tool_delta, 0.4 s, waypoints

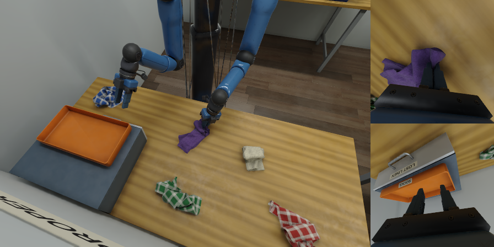R -312 629 517, -37 79 -49, 80 0 -60, 40. L 76 864 538, -25 97 -6, 94 26 21, 7. Base. Camera 885, -3 84 54, 100 4 0

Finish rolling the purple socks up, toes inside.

R500501501 L500500499500500499499 B500500500
